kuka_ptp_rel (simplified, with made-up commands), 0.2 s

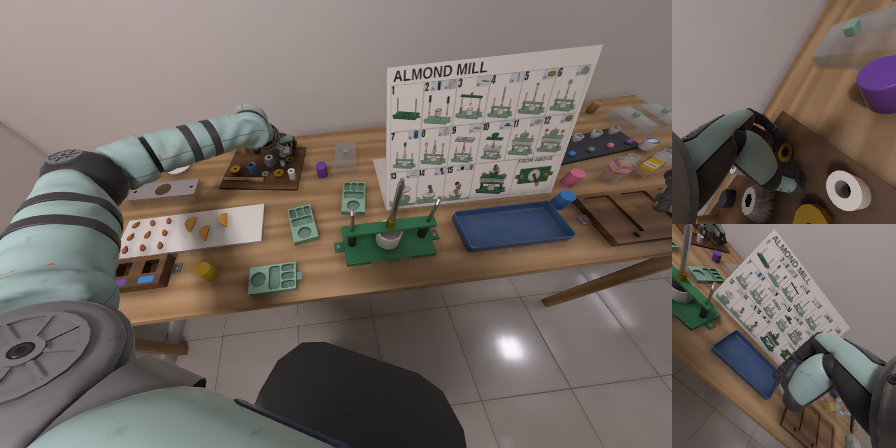R joints 103 109 -74 128 120 -69 42, 441 -297 232, -2 -1 -100, 92 39 -2, 0, tips 18 37 68, 14 41 104, 5 37 62. L joints 68 69 -64 84 76 -56 56, 641 340 6, 0 0 -100, -100 0 0, 20, tips 13 -17 90, 14 -62 91, 5 -37 63. Torso joints 184. Base. Head 17 46. Camera 171 23 469, 51 21 -84, 29 -96 -6

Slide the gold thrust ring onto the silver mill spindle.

L: GRIP(16.1)
L: SET_thumb({thumb_x 1.0, thumb_y -5.2, thumb_z -0.1})
L: SET_index({index_x 0.1, index_y 4.9, index_z -0.7})
